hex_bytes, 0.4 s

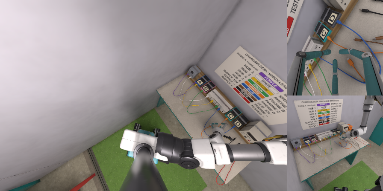R 661 1039 126, 60 67 44, -54 74 -40, 27, tips 0 -20 199, 17 10 199, -18 10 199. Base. Camera 1141, -1 93 36, 100 1 0

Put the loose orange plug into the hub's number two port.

796A7765056478F79AD81800800800800800800800800800800800800
